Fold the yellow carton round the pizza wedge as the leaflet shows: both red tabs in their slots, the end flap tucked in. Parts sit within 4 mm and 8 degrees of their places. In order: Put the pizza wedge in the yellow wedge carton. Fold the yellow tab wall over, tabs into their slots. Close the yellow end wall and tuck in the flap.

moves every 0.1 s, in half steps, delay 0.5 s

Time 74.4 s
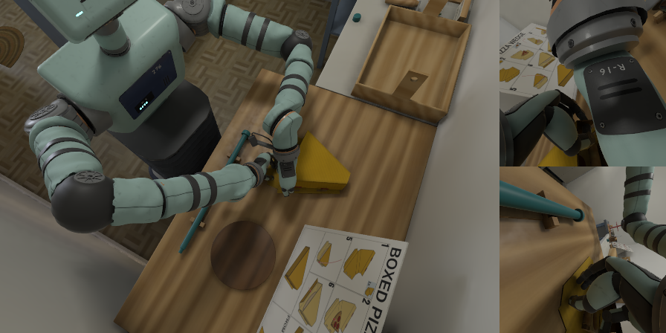C568 R510679312543590492530494595022t512523605i518558605m504556605e437591270 L518675298513599504487498599000t515473591i517461590m505462553e529642390

hold
hold
Ri501502500 L500504497
Rt506495500 L497510497
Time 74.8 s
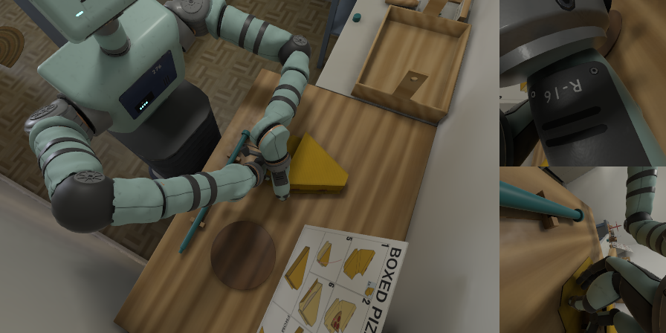C568 R510679312543590493530494595022t512522605i518557606m504556605e437591270 L517678298522597512487490599000t515473591i517461591m506462553e527640385

L497512497
L497512497
Rt505495501i501501501 L499510498
L499508498
L500510500
L500510500
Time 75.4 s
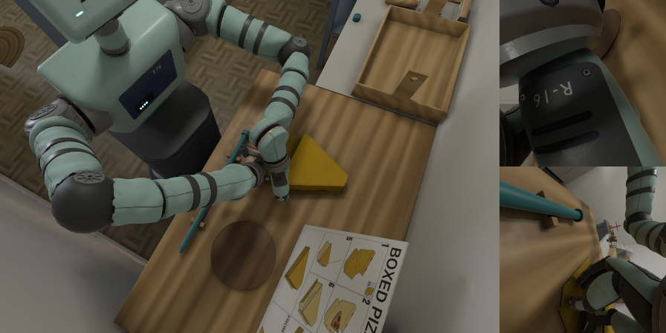C568 R510679312543590493530494595022t512522604i518557605m504556605e437591270 L517679297522597512487490599000t515473591i516461591m506462553e527641385

Rt506496501 L500512500
L500514500
hold
Rt506497501
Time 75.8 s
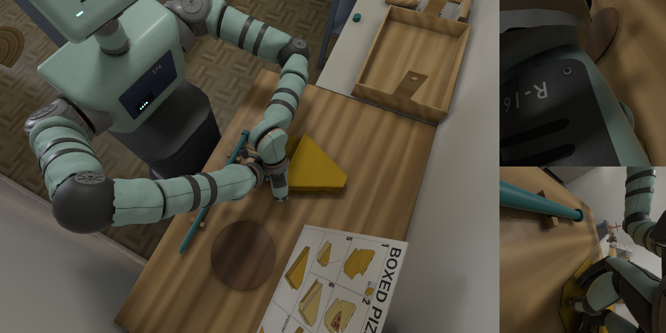C568 R510679312543590493530493595023t512521604i518557605m504556605e437592270 L517680297522597512487490599000t515473591i517461591m506462552e527642385

hold
hold
L501506502
L501500502
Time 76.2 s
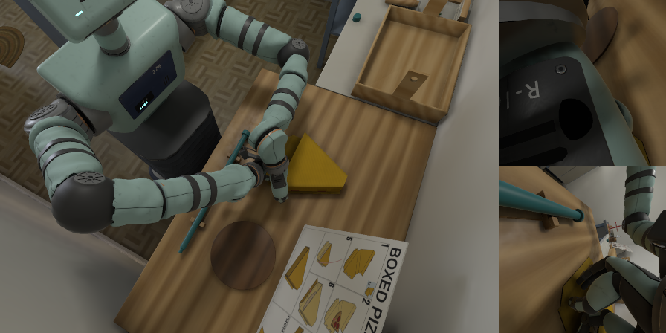C568 R510679312543590493530493595023t512521604i518556605m504556605e437592270 L516681297522597513487490599000t514473590i517461590m505462552e527642384

L501496502
L500494503
hold
Lt503490495i501504497
Lt503489494i501505496
Li501506496
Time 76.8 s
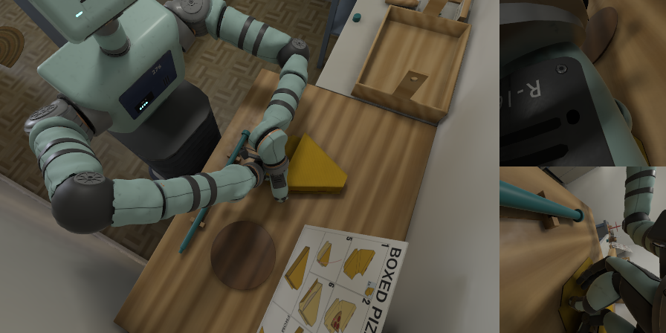C568 R510679312543590493530493595022t512522604i518557605m504556605e437592270 L516681297522597513487490599000t514472590i516460591m505462553e527642385

hold
Ri502501500 L501500502503500500500
L500500503510500499500
Rt505497501 L500500503514500501500
L498500501510500502500t503490495i501505496
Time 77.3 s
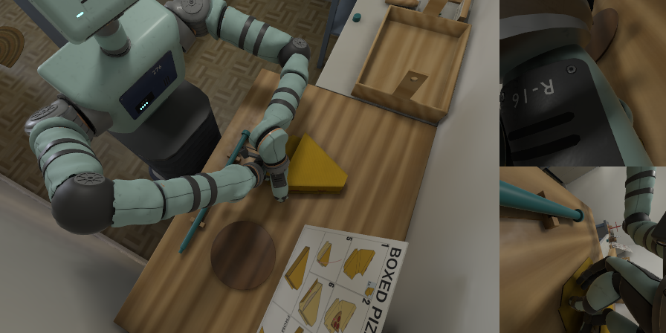C568 R510679312543590493530493595022t512522604i518557605m504556605e437591270 L517680298521597513487490599000t514472590i517460591m505462553e527641385

Lt503489495i501506496
Ri501500501
Ri501499501 L501498502500500500500t503490495
Lt503489494
